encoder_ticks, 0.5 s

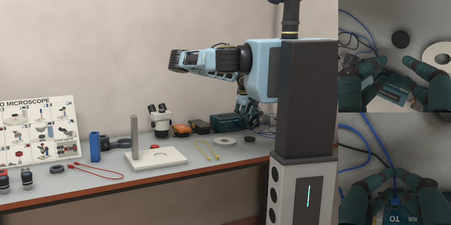R joints 32 5 -40 78 17 -89 -65, 527 -56 45, 21 2 -98, -22 98 -3, 0, tips 18 -8 132, 19 6 133, -19 9 132, -19 -8 131. L joints 85 35 -108 127 51 -65 34, 387 20 151, 34 -25 -91, -29 89 -36, 22, tips 19 19 131, 19 -19 131, -19 -19 131, -19 19 131. Torso joints 750. Base. Camera -1223 687 607, 95 -17 -25, -17 -98 -1
2411,2102,1588,2930,2241,1033,1312,0,18,-8,132,19,6,133,-19,9,132,-19,-8,131,3018,2445,824,3498,2625,1313,2430,22,19,19,131,19,-19,131,-19,-19,131,-19,19,131,750,0,0,2048

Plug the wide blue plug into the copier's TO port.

2437,2084,1591,2880,2243,1049,1306,0,18,1,129,19,-5,128,-19,0,128,-19,0,128,3018,2445,824,3497,2626,1314,2428,22,19,19,131,19,-19,131,-19,-19,131,-19,18,130,750,0,0,2048
